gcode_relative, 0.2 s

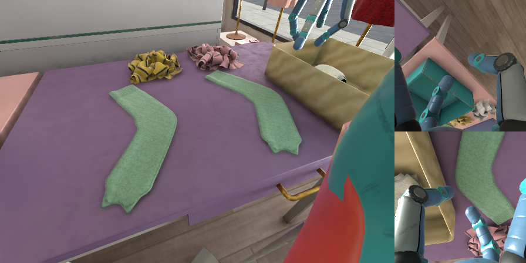R 248 -509 968, 0 0 -100, 99 12 0, 25, tips 0 -19 123, 95 0 110, 0 19 122, -95 0 110. L 267 266 1102, 1 1 -100, -94 33 -1, 30, tips 0 22 123, 95 0 110, 0 -21 123, -93 0 111. Base. Head -45 45. Camera 134 -58 1086, 50 -50 -71, -71 -71 0

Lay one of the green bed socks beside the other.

T1 G91 G1 X4.1 Y27.6 Z-16.4 A-0.2 B0.1 C-7.2 S29.8
